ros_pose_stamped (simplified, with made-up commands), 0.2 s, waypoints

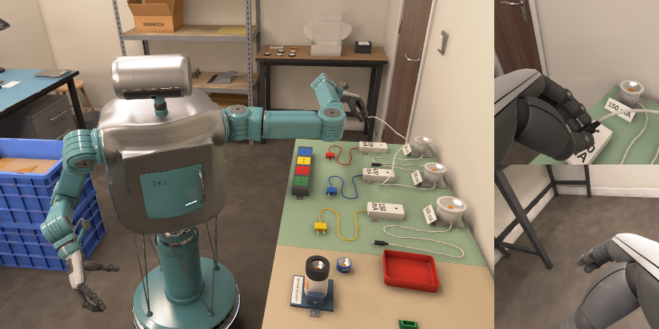R 357 -241 747, 15 72 -68, 87 -43 -26, 96, tips 15 -12 123, 21 106 124, 4 106 125. L 19 793 958, 54 33 -77, 52 -85 0, 7, tips 15 -35 124, 24 -57 125, 7 -59 125. Base. Camera 1236 -106 1591, -82 27 -50, 33 94 -3
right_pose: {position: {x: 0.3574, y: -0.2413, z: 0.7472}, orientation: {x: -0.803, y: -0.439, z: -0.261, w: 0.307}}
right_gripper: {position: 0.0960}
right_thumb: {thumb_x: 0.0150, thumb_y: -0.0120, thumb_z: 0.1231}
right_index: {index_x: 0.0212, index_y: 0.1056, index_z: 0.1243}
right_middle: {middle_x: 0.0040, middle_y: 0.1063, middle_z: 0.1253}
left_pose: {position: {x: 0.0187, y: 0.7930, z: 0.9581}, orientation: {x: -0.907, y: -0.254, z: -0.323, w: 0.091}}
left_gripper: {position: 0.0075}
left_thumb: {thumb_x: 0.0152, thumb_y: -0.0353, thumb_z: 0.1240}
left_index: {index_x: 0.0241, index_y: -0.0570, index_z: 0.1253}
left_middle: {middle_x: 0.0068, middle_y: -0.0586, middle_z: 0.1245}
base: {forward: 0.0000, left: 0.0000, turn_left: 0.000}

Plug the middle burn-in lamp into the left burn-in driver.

right_pose: {position: {x: 0.3574, y: -0.2413, z: 0.7472}, orientation: {x: -0.803, y: -0.439, z: -0.261, w: 0.306}}
left_pose: {position: {x: -0.0178, y: 0.8232, z: 0.9347}, orientation: {x: -0.895, y: -0.211, z: -0.383, w: 0.090}}
left_gripper: {position: 0.0000}
left_thumb: {thumb_x: 0.0179, thumb_y: -0.0569, thumb_z: 0.1156}
left_index: {index_x: 0.0218, index_y: -0.0470, index_z: 0.1216}
left_middle: {middle_x: 0.0059, middle_y: -0.0490, middle_z: 0.1199}
